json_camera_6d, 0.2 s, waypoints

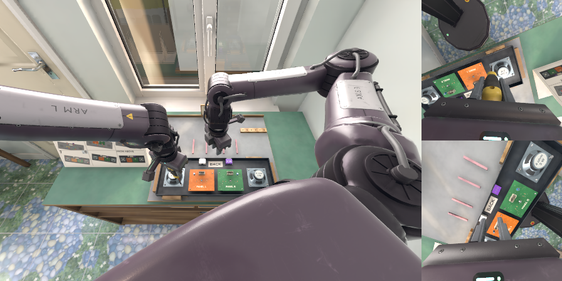R 24 35 653, -1 57 82, 50 71 -49, 25. L -132 109 579, 0 57 82, -90 -37 25, 32. Base. Head -30 55. Camera 733, 0 -57 -82
{"right": {"position": [0.024, 0.035, 0.653], "rotation": [0.866, -0.407, 0.291, 0.500, 0.714, -0.490], "gripper": 0.025}, "left": {"position": [-0.132, 0.109, 0.579], "rotation": [-0.444, 0.735, -0.513, -0.896, -0.366, 0.252], "gripper": 0.032}, "base": [0.000, 0.000, 0.000], "head": [-0.524, 0.960]}

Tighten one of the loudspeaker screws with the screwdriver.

{"right": {"position": [0.024, 0.035, 0.652], "rotation": [0.866, -0.407, 0.291, 0.500, 0.714, -0.490], "gripper": 0.025}, "left": {"position": [-0.132, 0.109, 0.581], "rotation": [-0.974, 0.184, -0.133, -0.227, -0.801, 0.554], "gripper": 0.000}, "base": [0.000, 0.000, 0.000], "head": [-0.524, 0.960]}
